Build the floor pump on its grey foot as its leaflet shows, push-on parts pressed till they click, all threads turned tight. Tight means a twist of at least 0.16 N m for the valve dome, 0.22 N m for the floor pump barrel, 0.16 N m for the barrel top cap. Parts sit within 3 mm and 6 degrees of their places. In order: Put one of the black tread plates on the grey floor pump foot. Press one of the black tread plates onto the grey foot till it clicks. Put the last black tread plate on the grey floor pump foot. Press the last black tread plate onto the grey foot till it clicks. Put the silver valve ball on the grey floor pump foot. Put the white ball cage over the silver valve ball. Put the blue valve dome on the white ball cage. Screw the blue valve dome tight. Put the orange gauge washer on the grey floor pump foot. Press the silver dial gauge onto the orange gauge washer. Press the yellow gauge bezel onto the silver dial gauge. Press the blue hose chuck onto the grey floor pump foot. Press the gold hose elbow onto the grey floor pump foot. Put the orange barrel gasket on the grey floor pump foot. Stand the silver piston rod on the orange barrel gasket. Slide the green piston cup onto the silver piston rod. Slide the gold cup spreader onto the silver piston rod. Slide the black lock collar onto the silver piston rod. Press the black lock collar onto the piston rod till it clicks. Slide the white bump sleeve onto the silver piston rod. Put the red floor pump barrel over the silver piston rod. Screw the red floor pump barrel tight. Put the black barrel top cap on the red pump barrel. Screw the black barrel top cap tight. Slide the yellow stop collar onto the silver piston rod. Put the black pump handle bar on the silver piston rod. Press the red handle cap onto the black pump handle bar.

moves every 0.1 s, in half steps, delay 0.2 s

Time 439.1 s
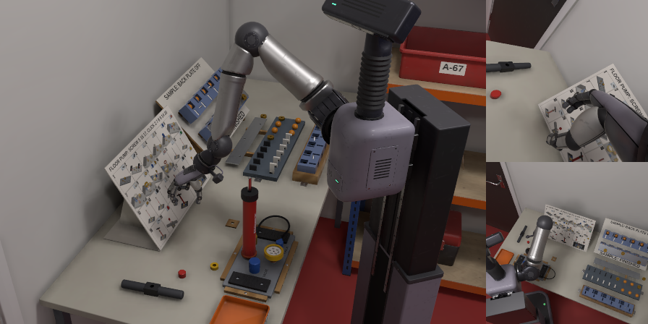C532 R460740582500600500400500497049t513508604i520571605m505570605r492534556e506627604

R502538534500448500500
R517528525500448502500
R529520512500448502500
R535518490500448502500
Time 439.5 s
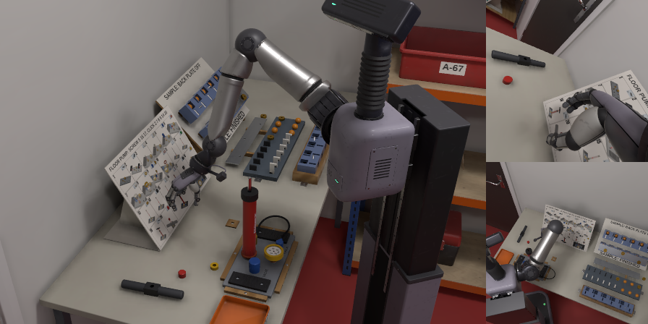C532 R458747588500600500405500469049t513508604i520571605m505570605r492534556e507637618

R534518472500448500500
R530522458500446500500
R529524452500446500500
R529526450500448500500
